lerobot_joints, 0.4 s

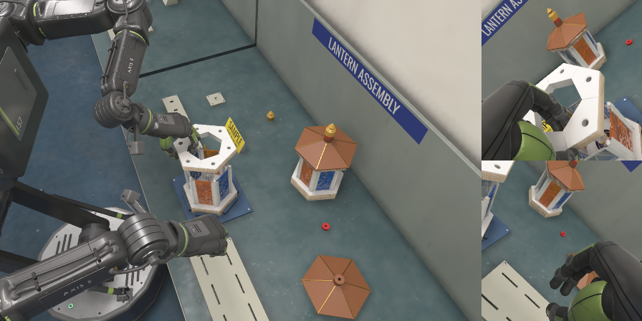R joints 114 72 -118 101 98 -46 -4, 502 -338 1011, 0 0 -100, 87 50 0, 15, tips 15 32 125, 24 62 126, 6 62 125, -10 40 66, -21 40 59. L joints 97 0 -99 99 56 -99 116, 460 -71 1004, 10 3 -99, -95 -28 -11, 23, tips 15 -25 124, 23 -64 125, 7 -63 125, -10 -43 56, -22 -42 51. Torso joints 445. Base. Camera 546 -664 1731, 6 60 -80, 100 -10 0
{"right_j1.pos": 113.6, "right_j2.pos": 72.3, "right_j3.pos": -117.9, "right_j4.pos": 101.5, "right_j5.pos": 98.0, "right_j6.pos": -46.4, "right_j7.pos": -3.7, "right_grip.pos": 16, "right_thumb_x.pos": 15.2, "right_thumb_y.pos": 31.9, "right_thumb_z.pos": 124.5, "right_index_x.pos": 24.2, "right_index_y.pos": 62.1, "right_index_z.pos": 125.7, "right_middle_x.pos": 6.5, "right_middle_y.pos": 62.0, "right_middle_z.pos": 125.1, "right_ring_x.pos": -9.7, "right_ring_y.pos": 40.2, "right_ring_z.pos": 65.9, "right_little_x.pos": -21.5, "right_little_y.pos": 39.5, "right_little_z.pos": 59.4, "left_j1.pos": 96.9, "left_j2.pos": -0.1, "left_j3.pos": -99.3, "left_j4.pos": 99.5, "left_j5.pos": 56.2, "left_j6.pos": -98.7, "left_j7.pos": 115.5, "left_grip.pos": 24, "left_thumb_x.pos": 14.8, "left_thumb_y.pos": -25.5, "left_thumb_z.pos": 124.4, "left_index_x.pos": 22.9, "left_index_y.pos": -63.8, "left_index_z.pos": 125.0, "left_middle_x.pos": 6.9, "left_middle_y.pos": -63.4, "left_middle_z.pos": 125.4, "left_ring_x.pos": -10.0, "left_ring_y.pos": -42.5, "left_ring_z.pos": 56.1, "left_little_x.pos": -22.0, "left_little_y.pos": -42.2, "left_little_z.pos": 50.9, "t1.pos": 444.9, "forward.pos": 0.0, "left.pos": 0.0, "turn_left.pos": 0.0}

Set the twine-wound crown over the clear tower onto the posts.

{"right_j1.pos": 113.8, "right_j2.pos": 72.4, "right_j3.pos": -117.8, "right_j4.pos": 101.5, "right_j5.pos": 98.1, "right_j6.pos": -46.7, "right_j7.pos": -3.8, "right_grip.pos": 16, "right_thumb_x.pos": 15.2, "right_thumb_y.pos": 31.7, "right_thumb_z.pos": 124.6, "right_index_x.pos": 24.3, "right_index_y.pos": 62.8, "right_index_z.pos": 125.7, "right_middle_x.pos": 6.5, "right_middle_y.pos": 62.5, "right_middle_z.pos": 125.2, "right_ring_x.pos": -9.7, "right_ring_y.pos": 40.2, "right_ring_z.pos": 66.0, "right_little_x.pos": -21.3, "right_little_y.pos": 39.5, "right_little_z.pos": 59.4, "left_j1.pos": 93.5, "left_j2.pos": -1.1, "left_j3.pos": -104.1, "left_j4.pos": 98.6, "left_j5.pos": 52.7, "left_j6.pos": -95.7, "left_j7.pos": 118.5, "left_grip.pos": 9, "left_thumb_x.pos": 17.0, "left_thumb_y.pos": -54.5, "left_thumb_z.pos": 114.5, "left_index_x.pos": 21.6, "left_index_y.pos": -50.9, "left_index_z.pos": 120.5, "left_middle_x.pos": 5.6, "left_middle_y.pos": -48.7, "left_middle_z.pos": 118.7, "left_ring_x.pos": -10.2, "left_ring_y.pos": -42.3, "left_ring_z.pos": 56.0, "left_little_x.pos": -21.5, "left_little_y.pos": -41.7, "left_little_z.pos": 51.2, "t1.pos": 442.9, "forward.pos": -0.1, "left.pos": 0.1, "turn_left.pos": 0.0}
